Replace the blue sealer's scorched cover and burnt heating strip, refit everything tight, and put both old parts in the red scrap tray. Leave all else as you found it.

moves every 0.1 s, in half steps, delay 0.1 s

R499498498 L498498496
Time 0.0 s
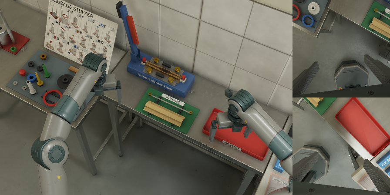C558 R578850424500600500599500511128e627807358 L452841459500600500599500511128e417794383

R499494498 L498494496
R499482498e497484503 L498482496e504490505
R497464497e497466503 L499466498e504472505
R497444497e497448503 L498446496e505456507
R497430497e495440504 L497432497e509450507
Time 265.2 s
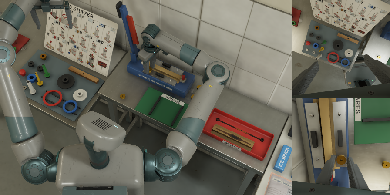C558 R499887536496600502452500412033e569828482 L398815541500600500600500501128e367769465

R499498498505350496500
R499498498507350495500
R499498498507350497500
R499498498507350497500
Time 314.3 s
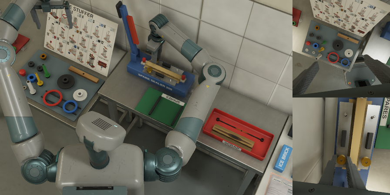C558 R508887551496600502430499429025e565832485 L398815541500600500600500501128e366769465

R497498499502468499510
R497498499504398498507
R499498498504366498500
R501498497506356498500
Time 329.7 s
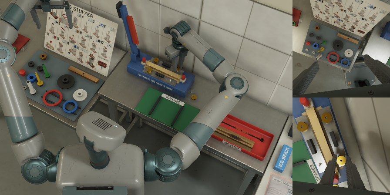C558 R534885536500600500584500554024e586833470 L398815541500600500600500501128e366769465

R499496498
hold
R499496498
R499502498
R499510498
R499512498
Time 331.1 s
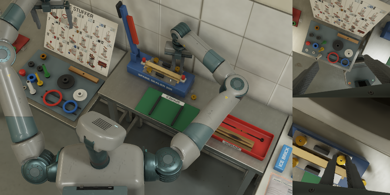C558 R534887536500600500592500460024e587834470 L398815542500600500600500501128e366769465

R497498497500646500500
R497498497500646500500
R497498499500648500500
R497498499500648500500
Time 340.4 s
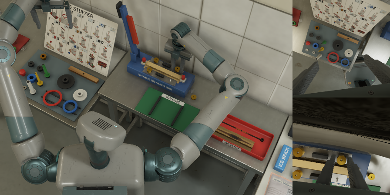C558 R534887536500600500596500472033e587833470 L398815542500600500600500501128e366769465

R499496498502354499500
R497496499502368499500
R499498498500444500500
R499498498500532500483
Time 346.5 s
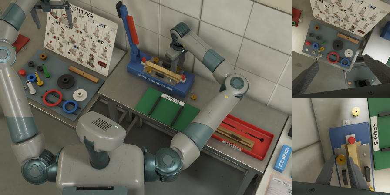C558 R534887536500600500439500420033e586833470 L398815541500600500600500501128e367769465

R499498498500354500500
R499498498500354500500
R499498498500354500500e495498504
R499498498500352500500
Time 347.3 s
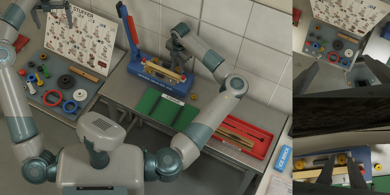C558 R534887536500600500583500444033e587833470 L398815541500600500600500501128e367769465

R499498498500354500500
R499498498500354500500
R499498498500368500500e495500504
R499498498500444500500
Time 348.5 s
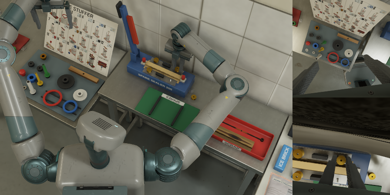C558 R534887536500600500575500434025e587833470 L398815542500600500600500501128e366769465

R497498497498646501500
R497498497498646501500e493496505
R497498497500646500500
R497498497500648500500
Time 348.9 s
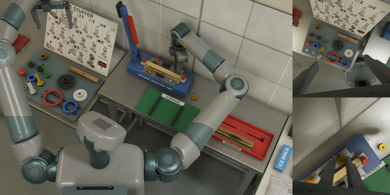C558 R534887536500600500504500400025e587833470 L398815541500600500600500501128e367769465

R497496499500648500500
R497496499501648502500
R496496500501632502500
R496496500501556502500
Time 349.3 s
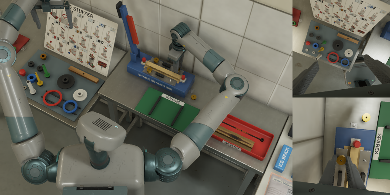C558 R534887536500600500430500429025e587833470 L398815541500600500600500501128e367769465

R497496499500468500510e495498504
R497496499500398500508
R497498499500366500500
R499498498501356502500
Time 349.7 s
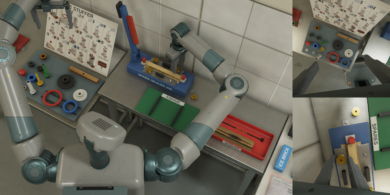C558 R534887536500600500439500421033e586833470 L398815542500600500600500501128e366769465

R499498498501354502500
R499498498500352500500
R499498498500352500500e495502504
R499498498500354500500
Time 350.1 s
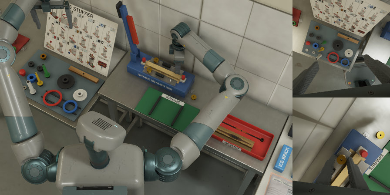C558 R534887536500600500516500401033e586834470 L398815541500600500600500501128e366769465

R499496498500354500500
R499496498500354500500
R499498498500354500500
R499498498500354500500
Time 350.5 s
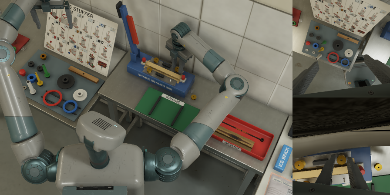C558 R534887536500600500583500444033e586834470 L398815541500600500600500501128e366769465

R498498496500354500500e498498501
R498498496502352499500
R498498496502360499500
R499498498500398500500
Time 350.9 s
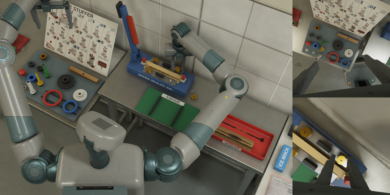C558 R534887536500600500597500522033e587834470 L398815542500600500600500501128e366769465

hold
R499498498500478500500
hold
hold
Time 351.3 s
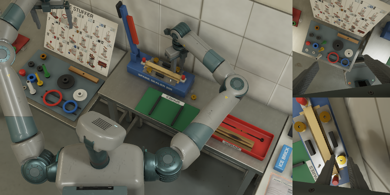C558 R534887536500600500584500554033e587834470 L398815542500600500600500501128e366769465

hold
R499498498500546500483
R497498499500592500500
R497498499500628500500
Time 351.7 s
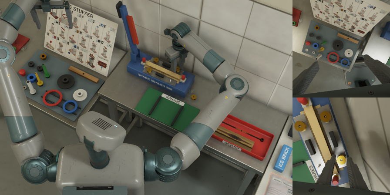C558 R534887536500600500589500545026e587834470 L398815541500600500600500501128e366769465

R497498499500642500500
R497498499500644500500e495498504
R497498499500646500500
R497498499500646500500
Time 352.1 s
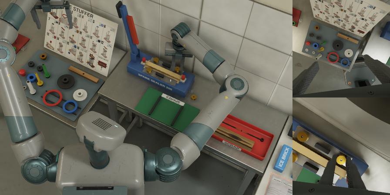C558 R534887536500600500595500470026e587834470 L398815541500600500600500501128e366768465

R497498499500648500500
R497498499500648500500
R497498499500646500500e493492505
R497498499500646500500
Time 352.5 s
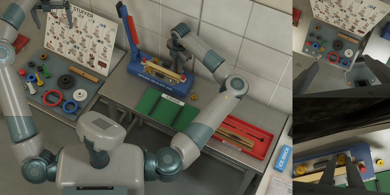C558 R534887536500600500543500410026e587833470 L398815541500600500600500501128e366769465

R497498499500646500500
R497498499500648500500
R497498499500646500500
R497498499500646500500
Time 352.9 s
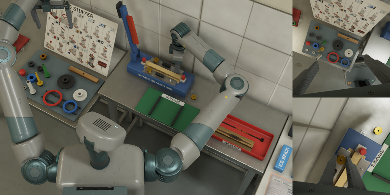C558 R534887536500600500464500407026e586833470 L398815541500600500600500500128e367769465

R497496499500632500500
R497496499501556502500
R497496499501468502510
R497496499501398502507
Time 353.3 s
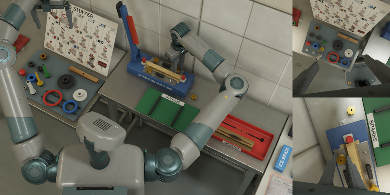C558 R534887536500600500418500442028e586833470 L398815542500600500600500501128e367769465

R499498498500366500500e495498504
R499498498500356500500
R499498498500354500500
R498498496500354500500
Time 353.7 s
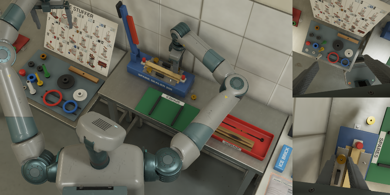C558 R534887536500600500476500403033e586833470 L398815541500600500600500501128e367769465

R499498498500354500500
R499498498500354500500
R499498498500354500500
R499498498500354500500
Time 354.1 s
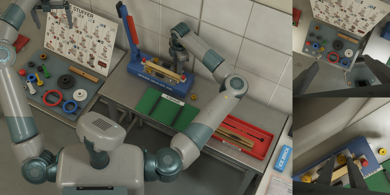C558 R534887536500600500554500416033e586834470 L398815541500600500600500501128e367769465

R498496496500354500500e495496504
R498496496500354500500
R498496496500354500500
R499498498500352500500
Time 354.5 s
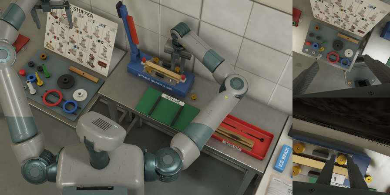C558 R534887536500600500598500482033e586833470 L398815541500600500600500501128e367769465

R499498498500368500500
R499498498500444500500
R499498498502532499483
R499498498502602499500
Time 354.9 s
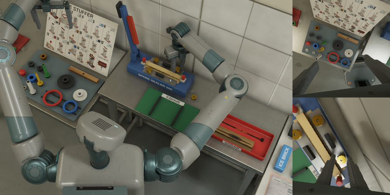C558 R534887536500600500592500539033e586834471 L398815542500600500600500501128e367769465

R499498498500634500500
R497498497500644500500e498496501
R497498497500646500500
R497498497500646500500
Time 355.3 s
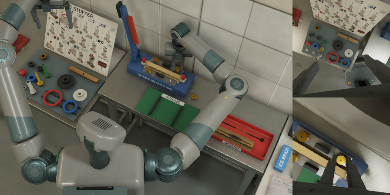C558 R534887536500600500595500470025e587833470 L398815542500600500600500501128e366769465

R497498497500646500500
R497498497500646500500
R497498497500646500500
R497498497500648500500e498496501
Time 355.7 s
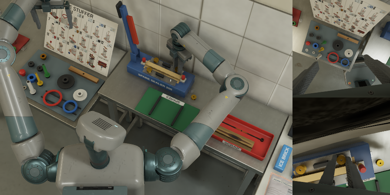C558 R534887536500600500543500410025e587833470 L398815542500600500600500501128e366769465

R497498499500648500500
R497498499500646500500
R497498499500646500500
R497498499501646502500
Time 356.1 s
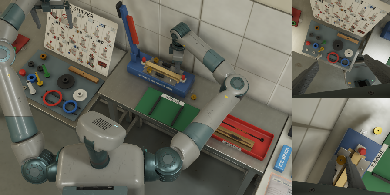C558 R534887536500600500464500407025e586833470 L398815541500600500600500501128e366769465

R497498499501632502500
R497498499501556502500
R497498499500468500510
R497498499500398500508
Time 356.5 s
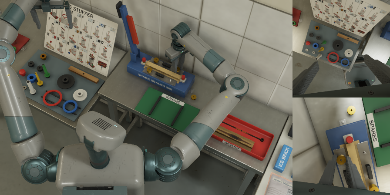C558 R534887536500600500418500442028e587833470 L398815541500600500600500501128e366769465

R497498499500366500500e493496505
R499496498500356500500
R499496498500354500500
R499496498500354500500
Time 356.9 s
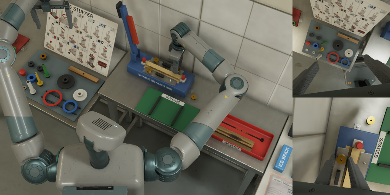C558 R534887536500600500476500403035e586833470 L398815541500600500600500500128e367769465

R499498498500354500500
R499498498500354500500
R499498498500354500500
R498498496500354500500
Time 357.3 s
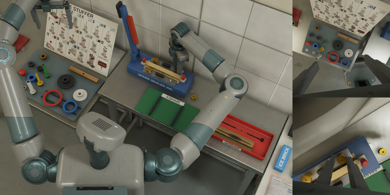C558 R534887536500600500554500416033e586834470 L398815542500600500600500501128e367769465

R498498496500354500500e497500503
R498498496500354500500
R499498498500354500500
R499498498500352500500
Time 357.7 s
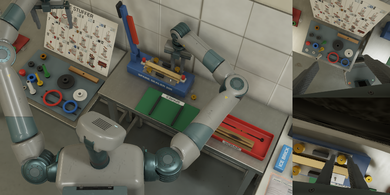C558 R534887536500600500598500482033e587833470 L398815542500600500600500501128e366768465

R499498498500360500500
R499498498500398500500
hold
hold
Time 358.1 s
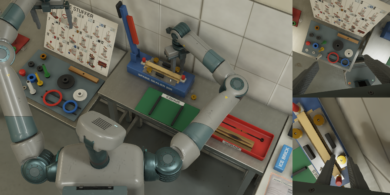C558 R534887536500600500587500550033e586834470 L398815542500600500600500501128e366768465

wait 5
R499498498
hold
hold
R499498498500544500483
R499498498500590500500
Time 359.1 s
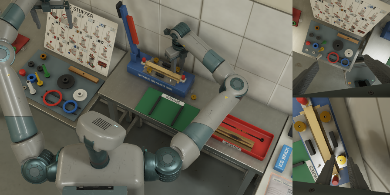C558 R534887536500600500585500553033e586834471 L398815541500600500600500501128e366768465

R498498496500628500500e498496501
R498498496500640500500
R498498496500644500491
R498498496500646500500
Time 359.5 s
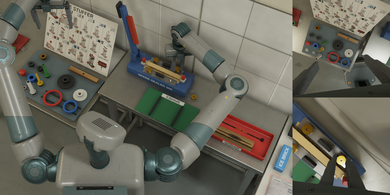C558 R534887536500600500599500490024e587834470 L398815542500600500600500501128e366769465

R498498496500648500500
R498498496500648500500
R498498496500646500500
R498498496500646500500e495494504
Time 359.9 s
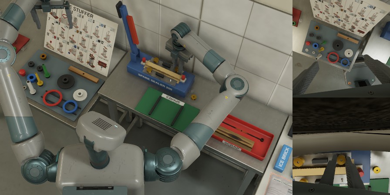C558 R534887536500600500560500420024e587834470 L398815542500600500600500501128e366769465

R498498496500646500500
R497498497500648500500
R497498499500648500500
R497498499500650500500
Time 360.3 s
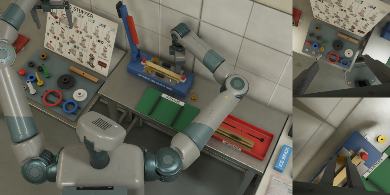C558 R534887536500600500485500401025e587833470 L398815541500600500600500501128e366769465

R499498498500650500500
R499498498500636500500
R499498498500558500500
R499498498500470500508e495498504
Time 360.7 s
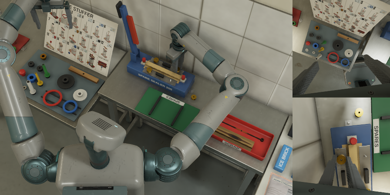C558 R534887536500600500420500440025e587833470 L398815542500600500600500501128e366769465

R499498498500400500500
R499498498500368500500
R498498496500358500500
R498498496500356500500
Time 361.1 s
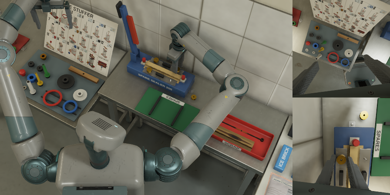C558 R534887536500600500457500410033e587833470 L398815541500600500600500501128e366769465

R499496498500354500500
R499496498500354500500
R499496498500354500500e495498504
R499498498500354500500
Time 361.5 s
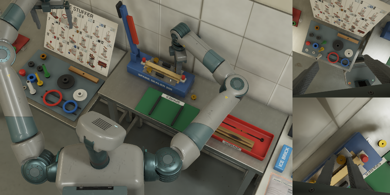C558 R534887536500600500536500407033e587834470 L398815541500600500600500501128e366769465

R499498498500354500500
R499498498500352500500
R499498498500352500500
R499498498500352500500
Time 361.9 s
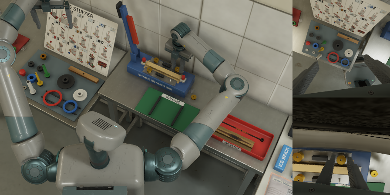C558 R534887536500600500593500462033e587834470 L398815541500600500600500501128e366769465

R499498498500354500500
R498498496500366500500
R498498496500432500500
R499498498500506500483e495496504
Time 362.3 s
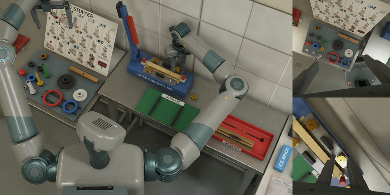C558 R534887536499600500592501539033e587835470 L398815542500600500600500501128e366769465

R499498498500566500500e495494504
R499496498500586500500
R499498498502570499500
hold
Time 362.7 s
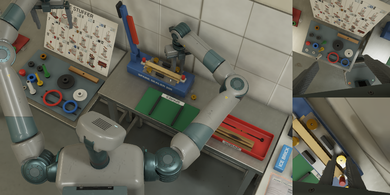C558 R534887536499600500599501512026e587834470 L398815541500600500600500501128e366769465

hold
R499496498500504500500
hold
hold
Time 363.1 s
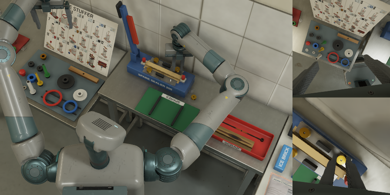C558 R534887536500600500600500500025e587834470 L398815541500600500600500501128e366769465

hold
hold
R499496498500528500500
R499496498500552500500
R499498498500552500500
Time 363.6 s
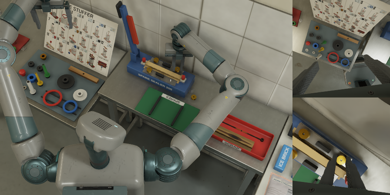C558 R534887536500600500599500489024e587834470 L398815542500600500600500501128e366769465

hold
hold
R498498496500508500500
hold
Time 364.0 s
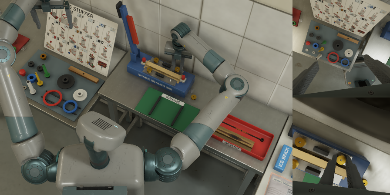C558 R534887536500600500597500476025e587834470 L398815541500600500600500501128e366769465

hold
hold
R499498498500502500510
hold
